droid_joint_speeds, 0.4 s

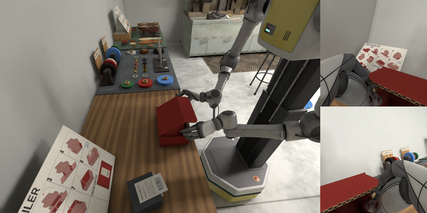R joints 5 13 -57 76 -78 -69 160, 541 -66 103, 84 24 -50, 47 -77 43, 6, tips 17 39 135, 26 66 138, 6 58 134, -11 53 131. L joints -6 15 -35 82 -92 -45 163, 548 160 103, 82 -28 -50, -52 -74 -43, 3, tips 16 -38 135, 25 -63 138, 7 -52 133, -12 -50 130. Torso joints 925. Base. Camera 719 653 715, -8 -75 -65, -99 13 -2

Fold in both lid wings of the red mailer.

[-0.04, 0.01, 0.09, 0.29, 0.28, 0.06, -0.43, 0.91, 0.004, -0.019, 0.005, 0.004, 0.025, 0.006, 0.000, 0.005, 0.000, 0.000, 0.006, 0.000, -0.07, -0.09, 0.12, 0.26, 0.46, 0.15, -0.65, 0.95, -0.001, 0.024, 0.006, -0.001, -0.029, 0.006, 0.000, -0.007, 0.000, 0.000, -0.004, 0.000, 0.000, 0.000, 0.000, 0.000]
